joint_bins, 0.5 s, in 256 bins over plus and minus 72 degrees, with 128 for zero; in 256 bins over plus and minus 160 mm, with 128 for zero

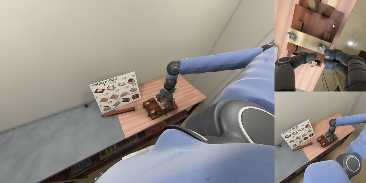R joints 101 84 -122 138 -75 -15 -52, 403 -469 1016, -1 0 -100, -97 -23 1, 19, tips 0 -22 158, 15 20 160, -15 20 160. Torso joints 892. Base. Head -30 49. Camera 121 -49 1705, 57 -32 -75, -50 -87 0

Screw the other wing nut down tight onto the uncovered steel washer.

127 131 129 128 127 128 70 32 128 128 128 128 128 128 128 128 128 128 128 128 128 128 128
